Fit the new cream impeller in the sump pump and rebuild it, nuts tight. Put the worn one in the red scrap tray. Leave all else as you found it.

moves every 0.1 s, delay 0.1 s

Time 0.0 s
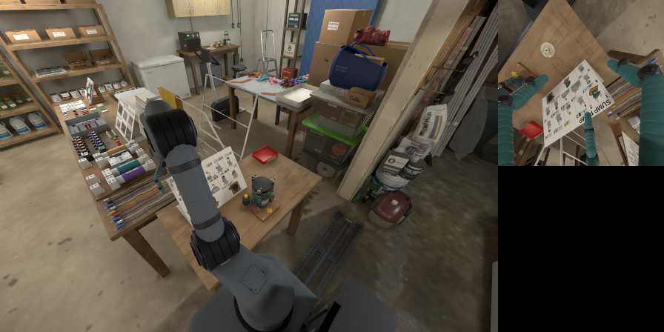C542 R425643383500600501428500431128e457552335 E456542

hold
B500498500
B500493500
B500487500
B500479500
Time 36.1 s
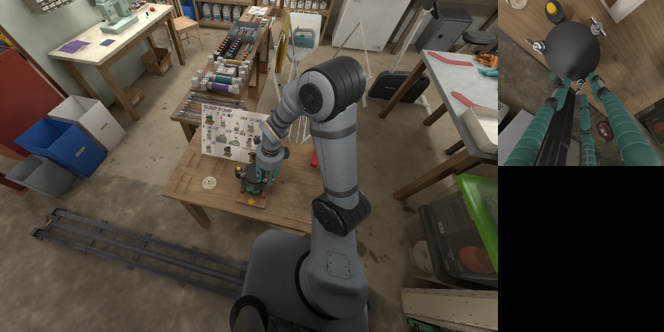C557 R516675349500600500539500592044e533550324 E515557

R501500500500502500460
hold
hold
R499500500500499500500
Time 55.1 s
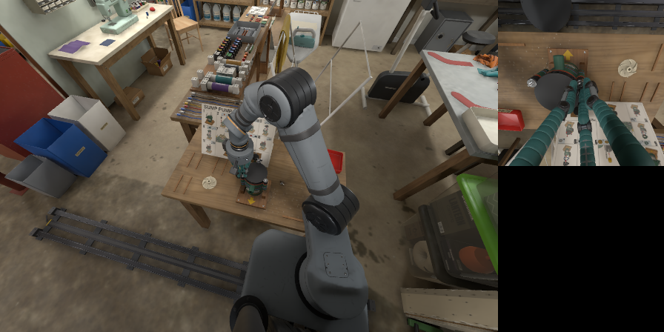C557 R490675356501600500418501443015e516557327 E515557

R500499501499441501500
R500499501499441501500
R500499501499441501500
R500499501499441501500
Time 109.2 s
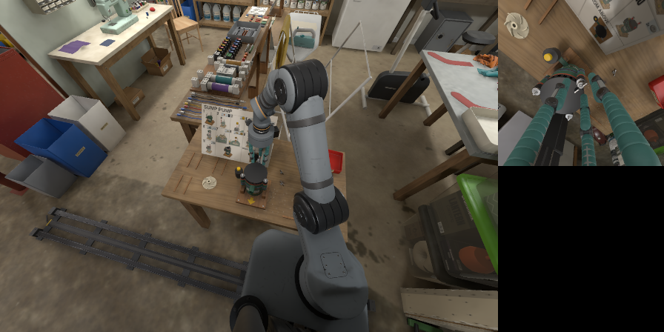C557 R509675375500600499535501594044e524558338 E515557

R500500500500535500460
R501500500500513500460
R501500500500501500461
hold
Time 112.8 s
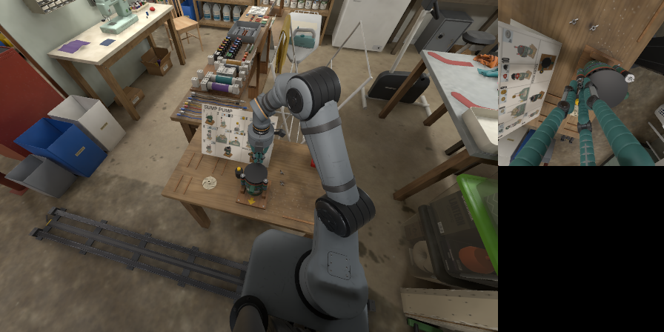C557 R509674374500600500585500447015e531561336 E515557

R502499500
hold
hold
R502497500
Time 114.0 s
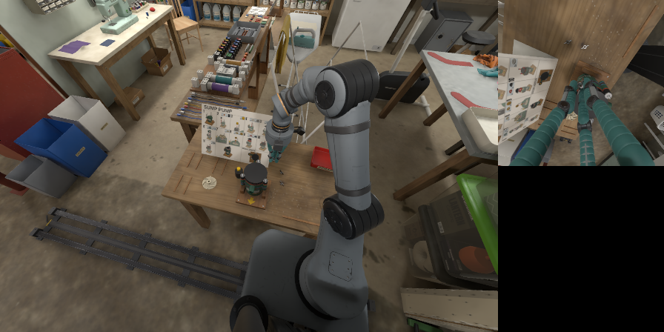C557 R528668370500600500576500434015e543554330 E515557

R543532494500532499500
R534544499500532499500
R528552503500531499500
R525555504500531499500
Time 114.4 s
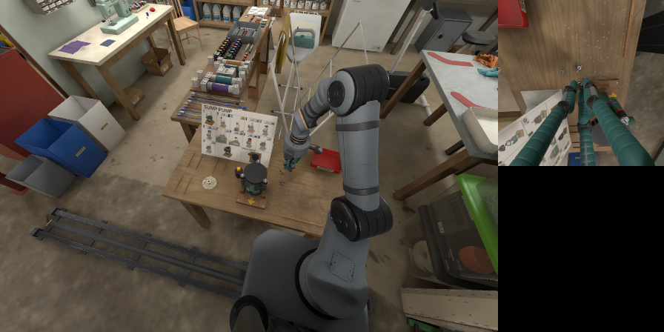C557 R546684368500600499536499407015e553559336 E515557

R524556505501531499500
R521554504502527500500
R518552503502523500500
R512544503501516500500
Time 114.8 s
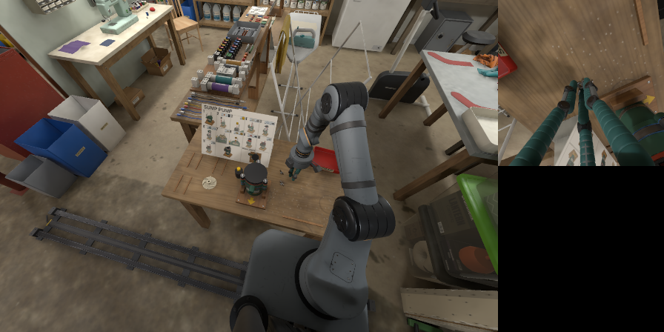C557 R556708369500600499494499400015e558576349 E515557

R506537503501509500500
R502528502
R500520500
R500511500
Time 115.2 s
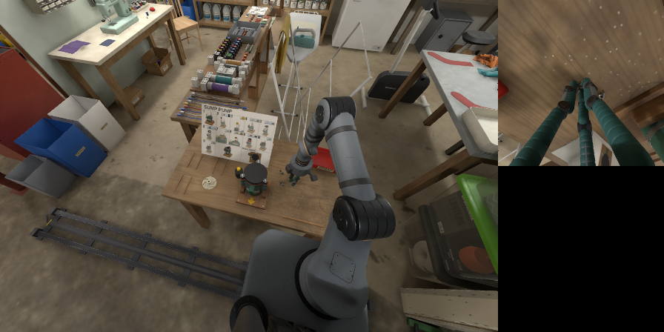C557 R558723370500600499482499402015e560591355 E515557

R500506500
hold
hold
R500501500500500500521
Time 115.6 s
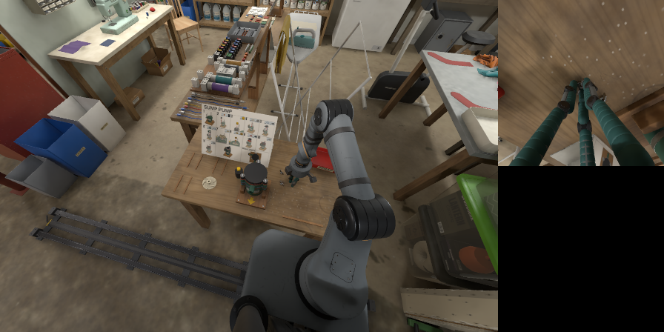C557 R558725370500600500482500402015e560594357 E515557

hold
hold
hold
hold
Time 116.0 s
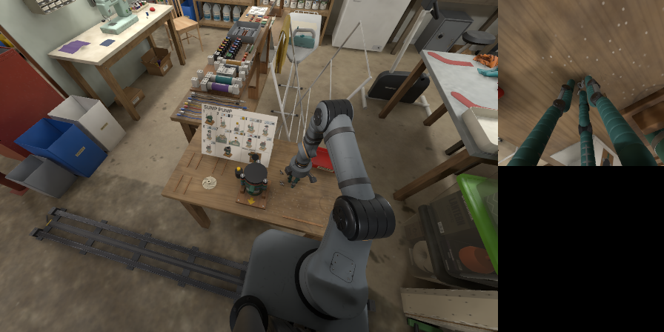C557 R558726370500600500482500402031e560594356 E515557

hold
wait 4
R499500501
hold
hold
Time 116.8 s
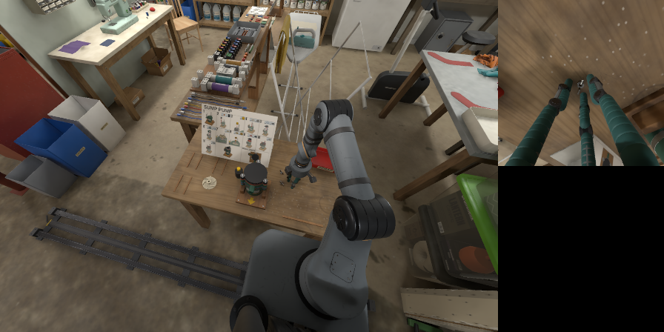C557 R558725370500600500482500402036e560594356 E515557

hold
R500497500
R500492500
R500484500
R499477499500500500528
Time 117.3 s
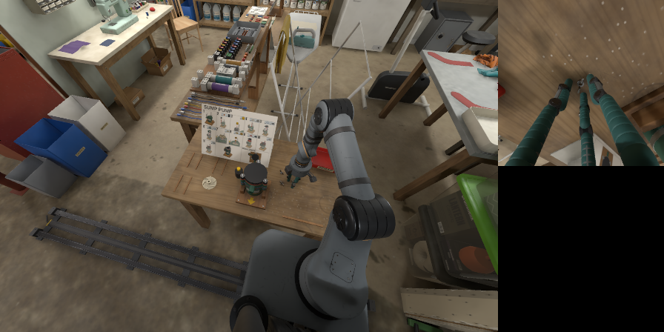C557 R558724370500600500482500402036e560593356 E515557

R496468499
R493460498499501500540
R487454498499501500540
R481450497499502500540
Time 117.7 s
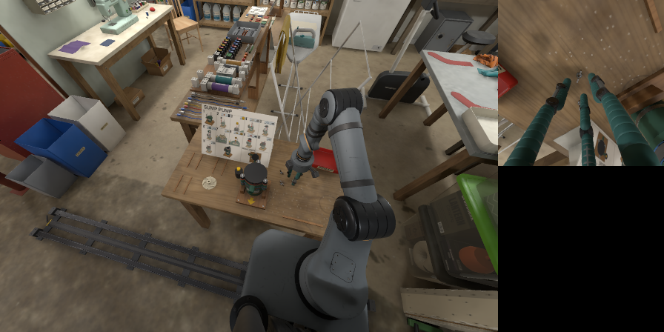C557 R557710370500600500482500402047e559580351 E515557

R477447496499502499540
R475445495499502499540
R474447495499501500540
R471450494499501500540
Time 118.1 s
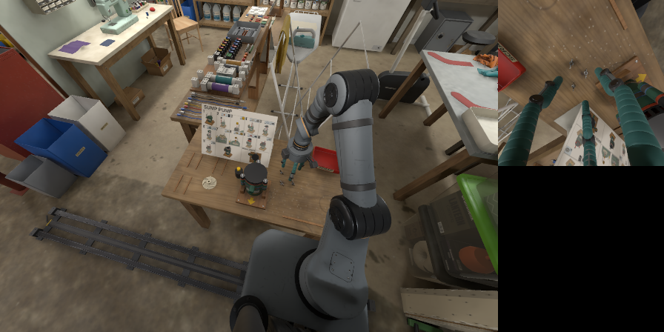C557 R548688368500600500479500402082e553562340 E515557

R464458493499502500533
R457469492499502500500
R448480491499502500500
R444490490
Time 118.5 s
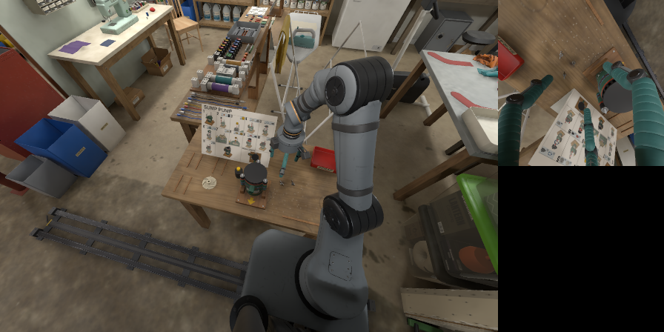C557 R533670365500600500477500403118e546552329 E515557

R447498490500501500500
R452503491500501500500
R465511494500501500500
R478518496
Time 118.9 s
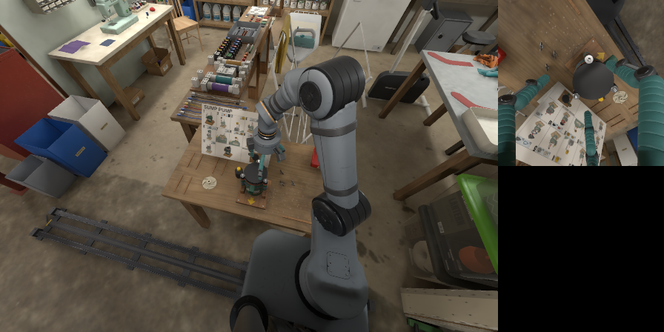C557 R511667361501600500475500403124e532551326 E515557

R490525498
R497528499
R500526500
R501522500
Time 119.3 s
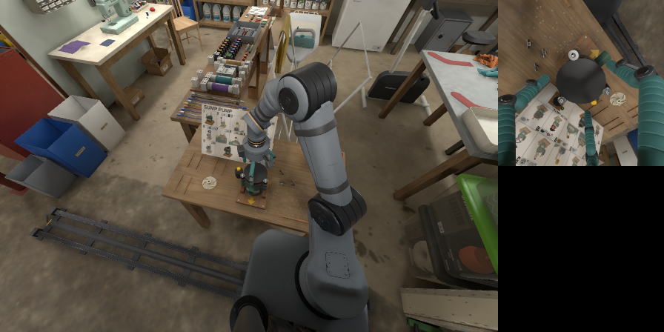C557 R505677360501600500474500403124e525557331 E515557

R500515500
R500510500500500501480
hold
hold
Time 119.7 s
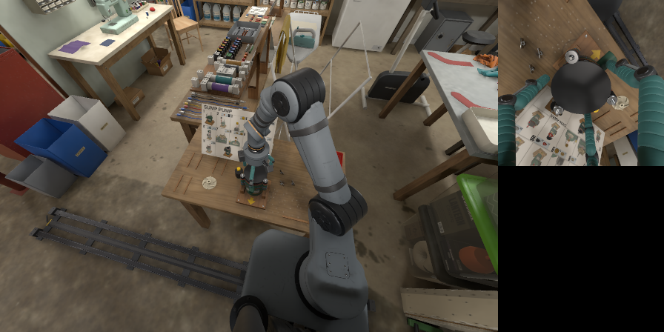C557 R505685360500600499474500403123e523561334 E515557

R500500500
hold
hold
R500500500500500500492
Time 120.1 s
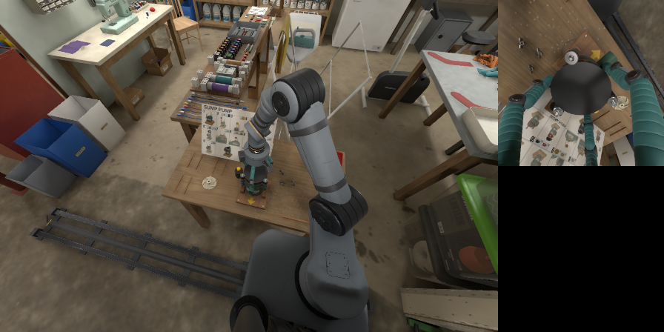C557 R505685360500600499474499403110e523561335 E515557

hold
hold
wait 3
R500498500
R500495500
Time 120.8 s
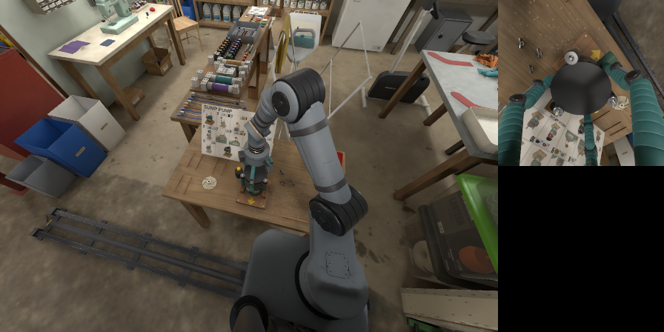C557 R505685360500600499474499403109e523561335 E515557

R500491500
R500486500
R500481500
R500478500
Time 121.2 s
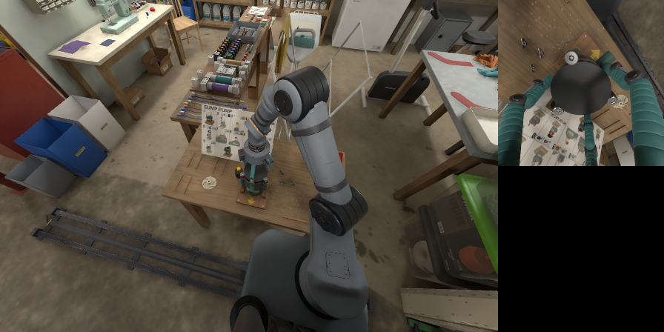C557 R505681360500600499474499403109e524559333 E515557

R501476500
R503476500
R509479500
R516484500
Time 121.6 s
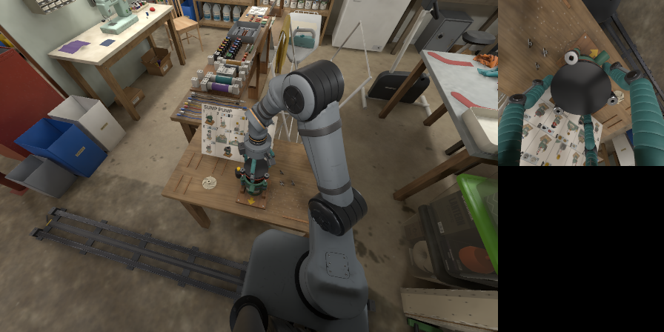C557 R505671360500600500474500403109e528553328 E515557

R525490500
R533494500
R539498500
R544501499
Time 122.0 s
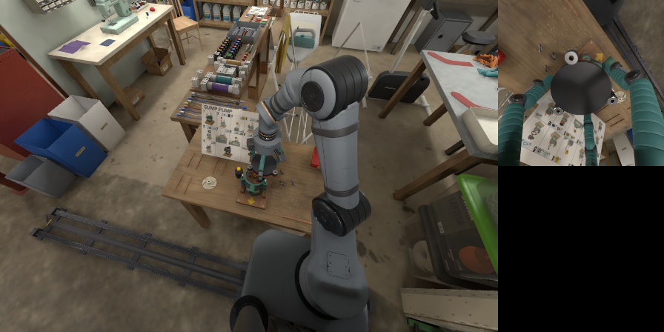C557 R515666360500600500474500403109e536550325 E515557

R545502499
R546502500
R545503500
R543504499
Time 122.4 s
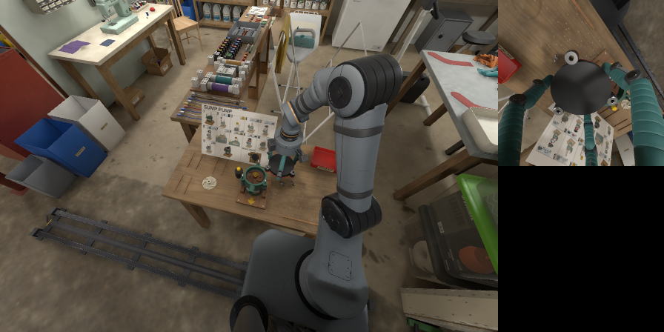C557 R534667360500600500474500403109e548549324 E515557

R538507499
R532509500
R527513500
R522517500
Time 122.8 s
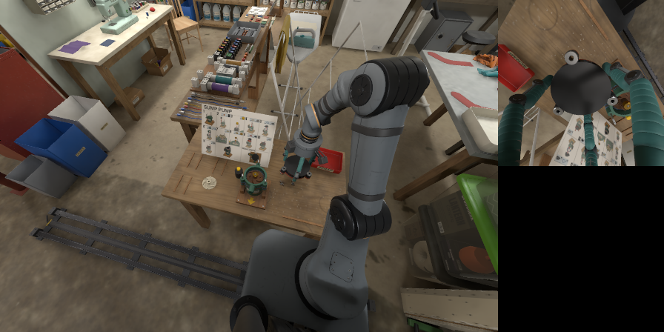C557 R551670359500600499474499403109e558550325 E515557

R518520499
R516520500
R515520500
R515521500
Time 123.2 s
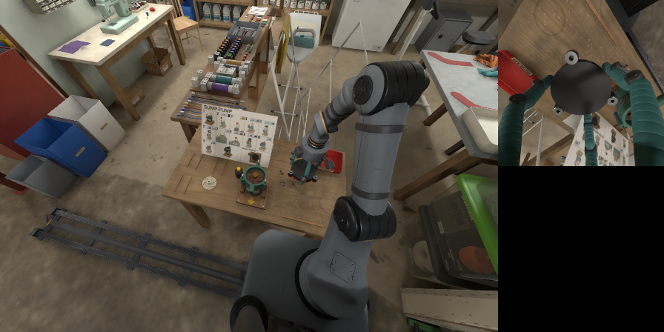C557 R560679359500600499474499403109e563554330 E515557

R516521500
R516520500
R515520500
R515521499
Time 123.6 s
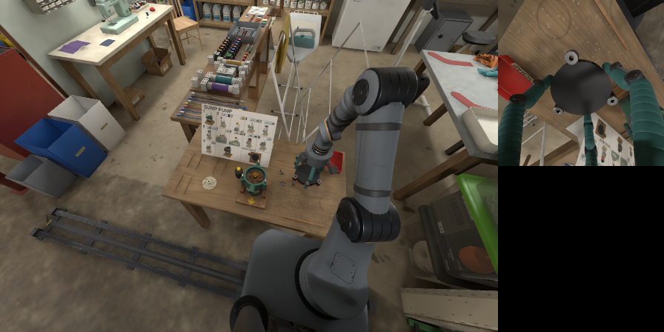C557 R566688359500600499474499403109e567560336 E515557

R515521499
R516521500
R516520500
R515520500
